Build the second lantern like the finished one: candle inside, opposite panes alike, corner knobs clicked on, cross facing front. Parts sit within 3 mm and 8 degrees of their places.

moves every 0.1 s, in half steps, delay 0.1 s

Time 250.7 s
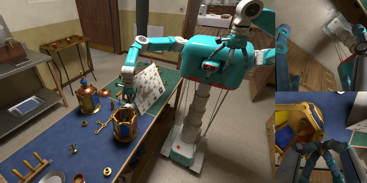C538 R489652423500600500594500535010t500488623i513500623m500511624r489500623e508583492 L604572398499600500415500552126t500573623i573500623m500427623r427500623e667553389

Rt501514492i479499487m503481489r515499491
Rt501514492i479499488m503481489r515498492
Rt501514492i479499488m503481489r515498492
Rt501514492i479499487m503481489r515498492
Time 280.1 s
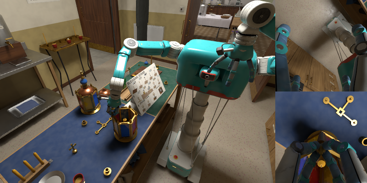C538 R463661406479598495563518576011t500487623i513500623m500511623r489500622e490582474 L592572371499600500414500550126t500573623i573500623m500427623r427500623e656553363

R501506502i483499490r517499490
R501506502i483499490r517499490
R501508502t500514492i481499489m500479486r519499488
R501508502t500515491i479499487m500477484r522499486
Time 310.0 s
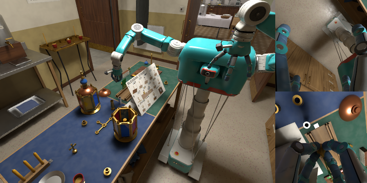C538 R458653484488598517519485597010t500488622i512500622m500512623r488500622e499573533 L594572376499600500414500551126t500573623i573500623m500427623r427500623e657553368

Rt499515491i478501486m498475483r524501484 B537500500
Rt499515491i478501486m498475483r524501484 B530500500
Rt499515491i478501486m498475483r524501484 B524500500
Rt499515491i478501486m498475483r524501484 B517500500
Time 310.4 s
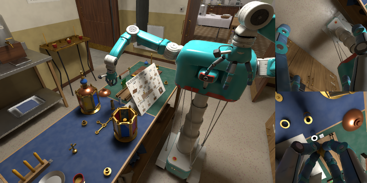C538 R451653473488598517519485597010t500488622i512500622m500512623r488500622e492573522 L587572364499600500414500551126t500573623i573500623m500427623r427500623e650553356

Rt499515491i478501486m498475483r524501484 B510500500
Rt499515491i478501486m498475483r524501484
Rt499515491i478501486m498475483r524501484
Rt499515491i478501486m498475483r524501484
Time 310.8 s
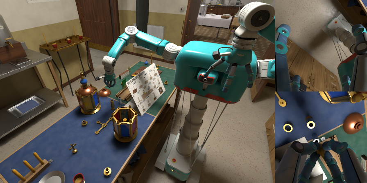C538 R450653471488598517519485597010t500488622i512500622m500512623r488500622e491573519 L586572362499600500414500551126t500573623i573500623m500427623r427500623e649553354

Rt499515491i478501486m498475483r524501484
Rt499515491i478501486m498475483r524501484
Rt499515491i478501486m497475483r524501484
Rt499515491i478501486m497475483r524501484
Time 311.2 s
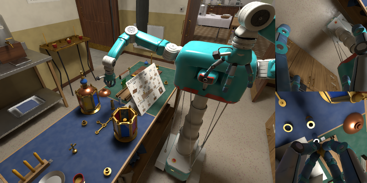C538 R450653470488598517519485597010t500488622i512500622m500512623r488500622e491573519 L586572362499600500414500551126t500573623i573500623m500427623r427500623e649553354

Rt499515491i478501486m497475483r524501484
Rt499515491i478501486m497475483r524501484
Rt499515491i478501486m497475483r524501484
R503498497t499515491i478501486m497475483r524501484
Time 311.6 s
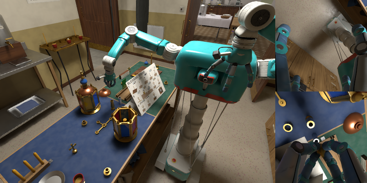C538 R450653471488598517519485597010t500488622i512500622m500512623r488500622e491573519 L586572362499600500414500551126t500573623i573500623m500427623r427500623e649553354

R510498481t499515491i478501486m497475483r524501484
R517498459t499515491i478501486m497475483r524501484
R526498434t499515491i478501486m497475483r524501484
R534498416t499515491i478501486m497475483r524501484
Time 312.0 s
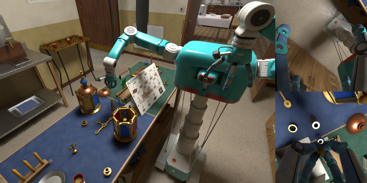C538 R453653462488598517519485597010t500488622i512500622m500512623r488500622e489574514 L586572362499600500414500551126t500573623i573500623m500427623r427500623e649553354

R539500406t499515491i478501486m497475482r524501484
R542500403t499515491i478501486m497475482r524501484
R541500401499500498500t499515491i478501486m497475482r524501484
R540502403t499515491i478501486m497475483r524501484
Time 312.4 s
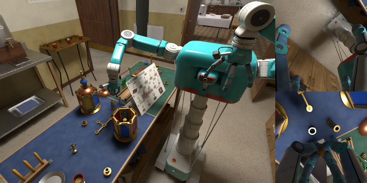C538 R461654444488598517519485597010t500488622i512500622m500512623r488500622e485577504 L586572362499600500414500551126t500573623i573500623m500427623r427500623e649553354

R538504410t499515491i478501486m497475483r524501484e489508421
R534506421t499515491i478501486m497475483r524501484
R525508441t499515491i478501486m497475482r524501484
R517508466t499515491i478501486m497475482r524501484
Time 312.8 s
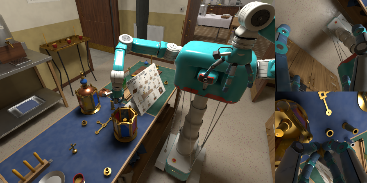C538 R469656424489598517518485597010t500488622i512500622m500512623r488500622e482580484 L586572362499600500414500551126t500573623i573500623m500427623r427500623e649553354

R508504488t499515491i478501486m497475482r524501484
Rt499515491i478501486m497475482r524501484
Ri478501486m497475482r524501483
Rt499515491i478501486m497475483r524501484
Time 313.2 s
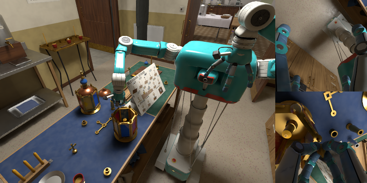C538 R470657422489598517519485597010t500488622i512500622m500512623r488500622e482580482 L586572362499600500414500551126t500573623i573500623m500427623r427500623e649553354

R501498502t499515491i478501486m497475482r524501484
R499504503497500497500i478501486m497475482r524501483
R499510503494500496500t499515491i478501486m497475482r524501484
R499514503t499515491i478501486m497475482r524501484
R501514502i478501486m497475482r524501483
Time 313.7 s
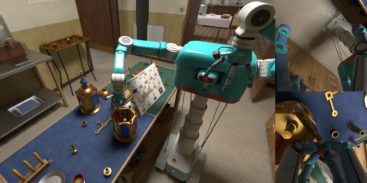C538 R470658422491598515518487597010t500488622i512500622m500512623r488500622e482581483 L586572362499600500414500551126t500573623i573500623m500427623r427500623e649553354

Rt499515491i478501486m497475482r524501484
Rt499515491i478501486m497475482r524501484
Rt499515491i478501487m497475483r524501484
Rt499515491i478501487m497475483r524501484
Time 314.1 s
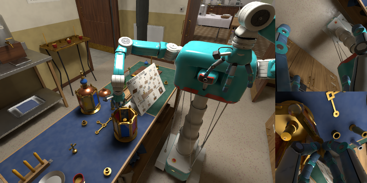C538 R470660422491598515518487597010t500488622i512500622m500512623r488500622e482582482 L586572362499600500414500551126t500573623i573500623m500427623r427500623e649553354

Rt499515491i478501486m497475482r524501484
Rt499515491i478501486m497475483r524501484
Rt499515491i478501486m497475483r524501484
R500496500t499515491i478501486m497475483r524501484
Rt499515491i478501486m497475483r524501484
Rt499515491i478501486m497475483r524501484
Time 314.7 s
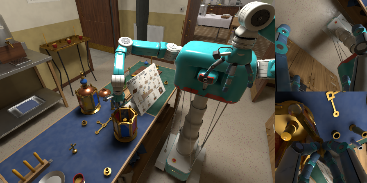C538 R470660422491598515518487597010t500488622i512500623m500512623r488500622e482582482 L586572362499600500414500551126t500573623i573500623m500427623r427500623e649553354

Rt499515491i478501486m497475483r524501484
Rt499515491i478501486m497475483r524501484
R503498501498500501500t499515491i478501486m497475483r524501484
R503500503t499515491i478501486m497475483r524501484
R501502504499500503500t499515491i478501486m497475483r524501484
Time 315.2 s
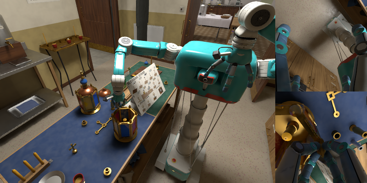C538 R470660422491599514518488598010t500488622i512500623m500512623r488500622e482582482 L586572362499600500414500551126t500573623i573500623m500427623r427500623e649553354

R501504502t499515491i478501486m497475483r524501484
R501506502t499515491i478501486m497475483r524501484
R501506502t499515491i478501486m497475483r524501484
R501506502t499515491i478501486m497475483r524501484
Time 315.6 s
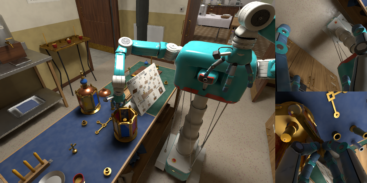C538 R470662422490598514518488598010t500488622i512500623m500512623r488500622e481583483 L586572362499600500414500551126t500573623i573500623m500427623r427500623e649553354

R501506502t499515491i478501486m497475483r524501484
R503504501t499515491i478501486m497475482r524501483
Rt499515491i478501486m497475482r524501483
R501500502t499515491i478501486m497475483r524501484
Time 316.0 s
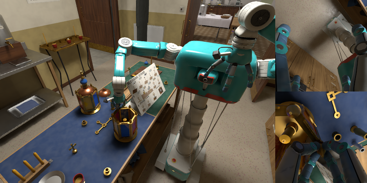C538 R470663422490598514518488598010t500488622i512500623m500512623r489500622e481583482 L586572362499600500414500551126t500573623i573500623m500427623r427500623e649553354

Rt499515491i478501486m497475483r524501484
Rt499515491i478501486m497475482r523501484
Rt499515491i478501486m497475482r523501484
Rt499514492i480501487m498477484r521501486
Rt500506497i490501495m498489494r510501495
Rt500499500i501500500m500501500r500500501
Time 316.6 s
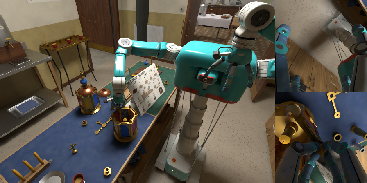C538 R470664422490598514518488598010t500488622i512500623m500512623r488500622e481583482 L586572362499600500414500551126t500573623i573500623m500427623r427500623e649553354

Rt500498500i502500500m500501500r499500500
Rt500497500i503500500m500502500r498500500
Rt500497500i503500500m500503500r497500499
Rt500493500i508500500m500508500r493500500
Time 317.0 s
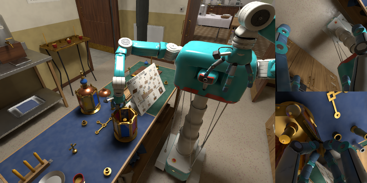C538 R470664422490599514518488598016t500485623i515500623m500515623r486500623e481583482 L586572362499600500414500551126t500573623i573500623m500427623r427500623e649553354

Ri507500500m500507500r493500500
Ri505500500
hold
hold
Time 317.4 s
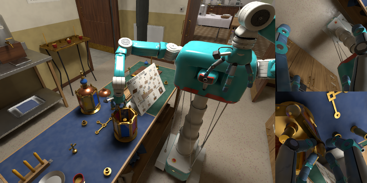C538 R470664422490598514518488598029t500479623i521500623m500521623r479500623e481583482 L586572362499600500414500551126t500573623i573500623m500427623r427500623e649553354

R503496501497500497500
R501496502492500495500
R501496502488500492500
R501494502486500491500
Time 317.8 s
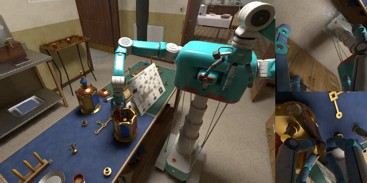C538 R470663422494599509518492598030t500479623i521500623m500522623r479500623e481583485 L586572362499600500414500551126t500573623i573500623m500427623r427500623e649553354

R501494502486500491500
R501496502488500492500
R501496502492500495500
hold
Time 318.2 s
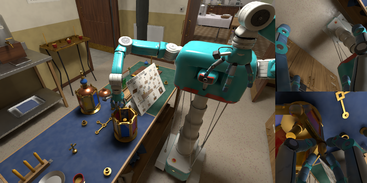C538 R470663422499600500518500598030t500479623i521500623m500522623r479500623e481583489 L586572362499600500414500551126t500573623i573500623m500427623r427500623e649553354

R501498502
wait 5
R503498501
hold
hold
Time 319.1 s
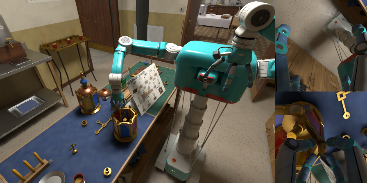C538 R470663422500600500518500598030t500479623i521500623m500522623r479500623e481583489 L586572362499600500414500551126t500573623i573500623m500427623r427500623e649553354

R501498502i498500500m500498500r501500500
Rt500504500i495500500m500495500r504500500
R499496503
Ri495500500m500495500r504500500
Rt500504500i495500500m500495500r505500500
R501498502i495500500m500495500
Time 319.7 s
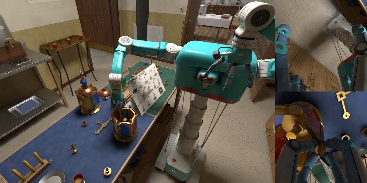C538 R470663422500600500518500598021t500483623i516500623m500517623r483500623e481583489 L586572362499600500414500551126t500573623i573500623m500427623r427500623e649553354

Rt500504501i495500500m500495500r505500500
Rt500504501i494500500m500494500r505500500
Rt500504500i500500499m500499499r505500500
Rt500502499i496500498m500496498r503500499
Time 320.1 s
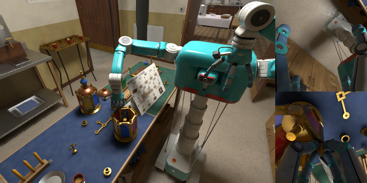C538 R470663422500600500518500598013t500487624i513500624m500513624r487500624e481583489 L586572362499600500414500551126t500573623i573500623m500427623r427500623e649553354

Rt500508495i486500492m500486492r512500493
Rt500513492i478500487m500478487r519500488
Ri479500488m500479488
Ri480500489m500481489
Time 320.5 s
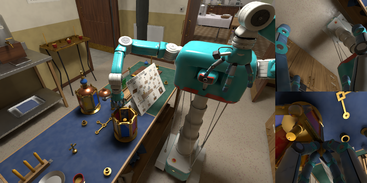C538 R470663422500600500518500598011t500488623i512500623m500512623r488500623e481583489 L586572362499600500414500551126t500573623i573500623m500427623r427500623e649553354

Rr517500490
hold
hold
hold
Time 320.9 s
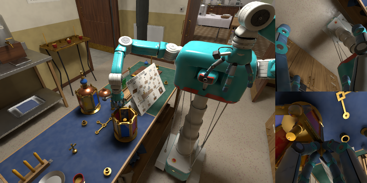C538 R470663422500600500518500598010t500488623i512500623m500512623r488500623e481583489 L586572362499600500414500551126t500573623i573500623m500427623r427500623e649553354

R503500501
R503504501
R503510501
R503514501t500513492i478500486m500479487r519500488
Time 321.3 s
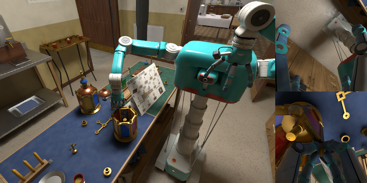C538 R470663422499600500518500598010t500488622i512500623m500512623r488500623e481583489 L586572362499600500414500551126t500573623i573500623m500427623r427500623e649553354

R501518502t500515491i476500484m500476485r522500486
R501518502501500497500t500516490i474500482m500474483r523500484
hold
R503508501
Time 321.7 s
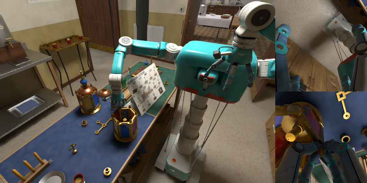C538 R470664422500600500518500598010t500489622i512500623m500512623r489500622e481584489 L586572363499600500414499551126t500573623i573500623m500427623r427500623e649553354

R503500501m501475483
R503498501
R503494501
R503492501
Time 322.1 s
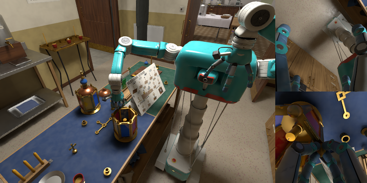C538 R470664422500600500518500598010t500489622i512500623m500512623r488500622e481583489 L585572362499600500414500551126t500573623i573500623m500427623r427500623e649553354

R503492501
hold
Rt500514492i477501485m501476485r521501487
R503492501t500516491i474501483m501474483r523501485
Ri474501483m501474483
Rt500512493i480501488m501480488r519501489
Rt500504498i493500497m500493497r507500497
R503494501t500499500i501500500m500501500r499500500
Rt500498500i502500500m500502500r498500500
Rt500497499i503500499m500503499r497500499
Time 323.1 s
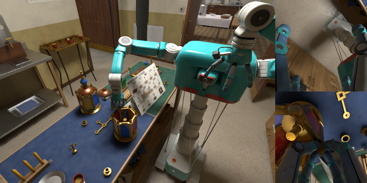C538 R470663422500600500518500598015t500487623i514500624m500514624r487500623e481583489 L586572362499600500414500551126t500573623i573500623m500427623r427500623e649553354

Rt500496499i503500499m500503499r496500499
R501496502t500488500i513500499m500512499r488500500
R501486502t500483501i518500500m500518500r483500501
R501472502i515500500m500515500r485500501
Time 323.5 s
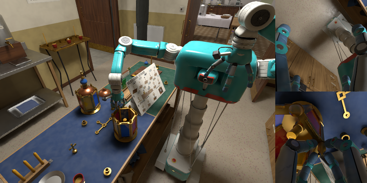C538 R470662422500600500518500598035t500476623i524500623m500523623r477500623e481583490 L586572362499600500414500551126t500573623i573500623m500427623r427500623e649553354

R500454506
R495442515t500497500
R480452544r498500500
R467474577501502502500
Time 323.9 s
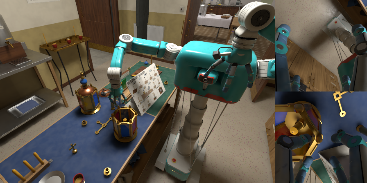C538 R468652426500600500518500598052t500468623i533500623m500532623r468500623e483579495 L586572362499600500414499551126t500573623i573500623m500427623r427500623e649553354

R459498595
R458514597
R459524595501500502500
R459528593
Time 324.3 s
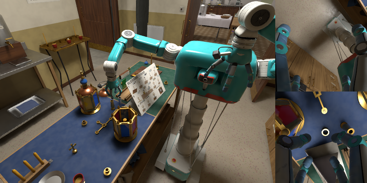C538 R459655447499600500519500598052t500467623i533500623m500533623r468500623e486577510 L586572362499600500414500551126t500573623i573500623m500427623r427500623e649553354

R459530593501502502500
R459530595
R459530595501500502500
R459530593501500502500
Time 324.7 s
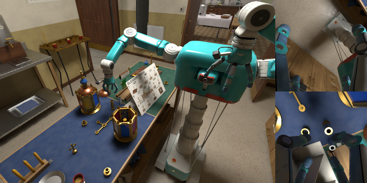C538 R450661464498600501520500598052t500467623i533500623m500533623r468500623e489576517 L586572362499600500414500551126t500573623i573500623m500427623r427500623e649553354

R458530591
R460530590501502502500
R461532592
R461532592500500504500
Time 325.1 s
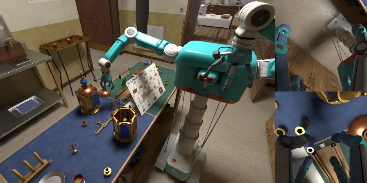C538 R441668484497600501521500598052t500467623i533500623m500533623r468500623e491576521 L586572362499600500414500551126t500573623i573500623m500427623r427500623e649553354

R459532593
R459532593
R460536590501502502500
R461538588e481536479
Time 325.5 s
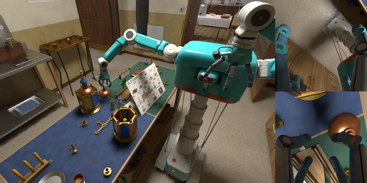C538 R430677506495600501521500598052t500467623i533500623m500533623r468500623e490580521 L586572362499600500414499551126t500573623i573500623m500427623r427500623e649553354

R463542581
R466544569
R480542548501500502500
R490532525
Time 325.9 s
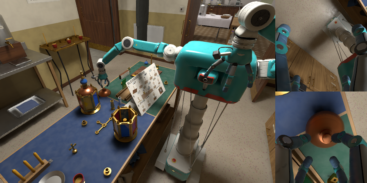C538 R423687521494600501522500598052t500467623i533500623m500533623r468500623e486592516 L586572362499600500414500551126t500573623i573500623m500427623r427500623e649553354

R497516510
hold
R500498500
hold
R501500502
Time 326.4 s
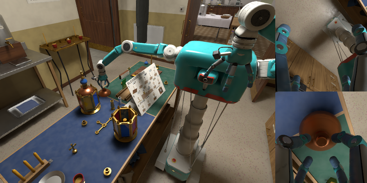C538 R422689522493600501522500598052t500467623i533500623m500533623r468500623e486595515 L586572362499600500414500551126t500573623i573500623m500427623r427500623e649553354

R500516500
R498532501
R499538503
R499534503
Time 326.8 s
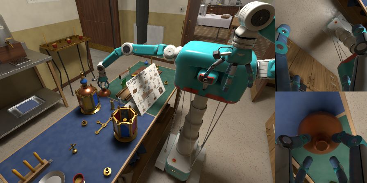C538 R422695522494600502522500598052t500467623i533500623m500533623r468500623e485601514 L586572362499600500414500551126t500573623i573500623m500427623r427500623e649553354

R500526500
R501518502
R501508502
hold
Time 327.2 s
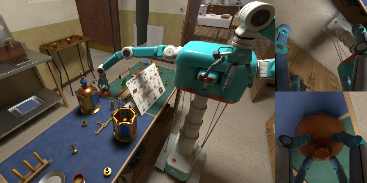C538 R422700522493600501522500598052t500467623i533500623m500533623r468500623e485605513 L586572362499600500414500551126t500573623i573500623m500427623r427500623e649553354

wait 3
R500498500
R499496498
hold
hold
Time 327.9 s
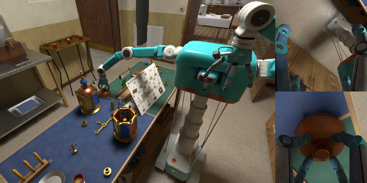C538 R422700522493600501522500598052t500467623i533500623m500533623r468500623e485606512 L586572362499600500414500551126t500573623i573500623m500427623r427500623e649553354

R501498502
hold
Rt500504500i496500500m500496500r504500500
R501498502t500505500i495500500m500495500r505500500
R501498504t500505500r505500500
Rt500505500i495500500m500495500r505500500
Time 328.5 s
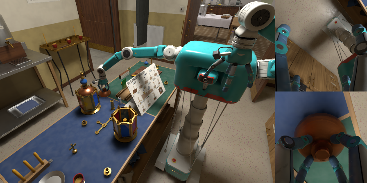C538 R422700522493600502522500598044t500472623i529500623m500529623r471500623e485606513 L586572362499600500414500551126t500573623i573500623m500427623r427500623e649553354

Rt500505500i495500500m500495500r505500500
Rt500505500i495500500m500495500r505500500
Rt500505500i495500500m500495500r505500500
Rt500500499i499500500m500500499r506500500
Rm500500499
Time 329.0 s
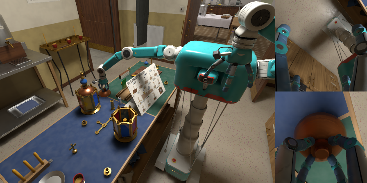C538 R422699522493600501522500598036t500476623i525500624m500525623r476500624e485606513 L586572362499600500414500551126t500573623i573500623m500427623r427500623e649553354

Rt500500499i500500499r504500499
Rt500508498i489500496m500489497r510500496
Rt500515494i479500491m500480492r519500490
Rt500519492i473500487m500474488r525500486
R501488502
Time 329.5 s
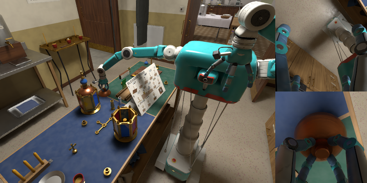C538 R422700522493600501522500598032t500478623i524500623m500523623r478500623e485606513 L586572362499600500414500551126t500573623i573500623m500427623r427500623e649553354

R501474502r524500488
R501456502
R501438502
R501418502
